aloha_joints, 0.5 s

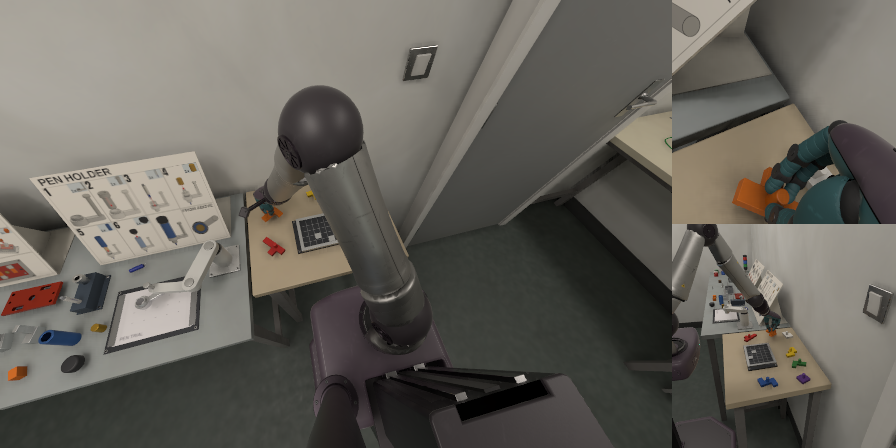R joints -31 36 -2 109 -45 -2 45, 509 274 52, 0 1 -100, 86 51 1, 5, tips 15 36 124, 24 56 125, 6 57 125, -10 40 60, -21 39 55. Torso joints 643. Camera 9 140 714, 51 -11 -85, -22 -98 0
[-0.542, 0.622, -0.035, 1.895, -0.777, -0.042, 0.777, 0.05, 0.015, 0.036, 0.124, 0.024, 0.056, 0.125, 0.006, 0.057, 0.125, -0.010, 0.040, 0.060, -0.021, 0.039, 0.055, 0.643]

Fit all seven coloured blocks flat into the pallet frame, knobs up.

[-1.135, 0.559, -0.645, 2.027, -0.574, 0.147, 1.245, 0.00, 0.016, 0.048, 0.120, 0.023, 0.049, 0.123, 0.006, 0.052, 0.123, -0.010, 0.041, 0.057, -0.021, 0.040, 0.052, 0.643]
